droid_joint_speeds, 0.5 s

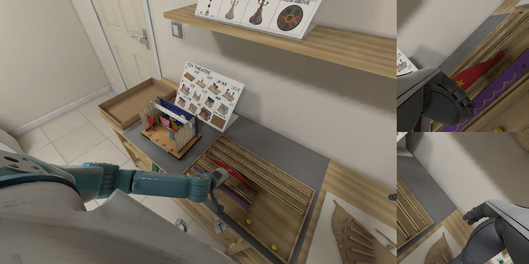R joints 10 26 14 133 31 -105 8, 395 -339 1074, 0 0 -100, 100 0 0, 96, tips 15 -12 123, 21 106 124, 4 106 125. L joints 21 29 -68 103 -11 -61 66, 383 86 827, 10 -2 -99, -98 19 -10, 0, tips 15 -40 124, 21 -53 125, 5 -54 125. Torso joints 428. Base. Head 28 49. Camera 102 37 1481, 58 31 -76, 47 -88 0

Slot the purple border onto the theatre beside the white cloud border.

[0.00, 0.00, 0.00, 0.00, 0.00, 0.00, 0.00, 0.00, 0.000, 0.000, 0.000, 0.000, 0.000, 0.000, 0.000, 0.000, 0.000, 0.06, 0.07, 0.08, 0.36, 0.16, -0.30, -0.14, 1.00, 0.000, 0.000, 0.000, 0.000, 0.000, 0.000, 0.000, 0.000, 0.000, 0.000, 0.000, 0.000, 0.000, 0.00, 0.00]
